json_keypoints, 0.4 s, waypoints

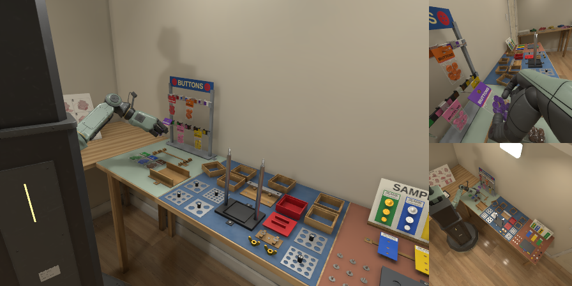R 218 -553 159, 17 -69 -71, -97 -24 -1, 24, tips 22 27 129, 22 85 131, 8 54 77, -14 51 68. Base. Camera -827 -32 552, 72 -60 -36, -63 -78 4
{"arm": {"points": [197.1, -470.6, 244.2, 239.0, -547.8, 159.5, 196.7, -558.1, 159.2], "thumb": [22.3, 26.8, 128.8], "index": [22.4, 85.1, 130.6], "middle": [7.9, 53.9, 77.0], "ring": [-13.9, 51.3, 68.3]}, "base": [0.0, 0.0, 0.000]}

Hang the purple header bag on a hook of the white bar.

{"arm": {"points": [97.7, -542.2, 274.0, 137.5, -647.6, 230.3, 110.2, -654.1, 230.3], "thumb": [22.3, 30.0, 127.3], "index": [23.1, 79.4, 128.8], "middle": [7.9, 53.4, 77.7], "ring": [-14.0, 50.9, 69.1]}}
